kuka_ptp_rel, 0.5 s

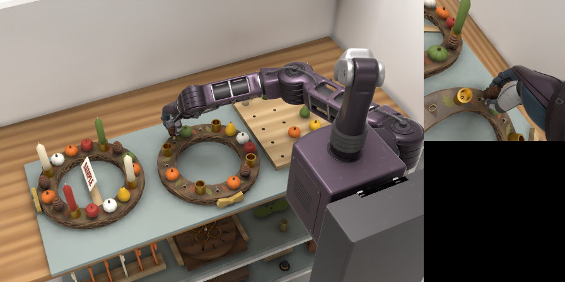R joints 85 -9 -101 63 -126 62 -109, 563 187 963, 0 0 -100, 97 26 0, 23, tips 12 23 104, 19 59 105, 4 58 105, -8 35 47, -18 35 42. Torso joints 715. Base. Camera -514 516 2074, 64 -27 -72, -40 -92 -1

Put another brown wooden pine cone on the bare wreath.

PTP_REL {A1 -1.64, A2 1.50, A3 0.74, A4 1.71, A5 -2.59, A6 -1.61, A7 1.31}
GRIP(8.5)
SET_torso({t1 -1.7})
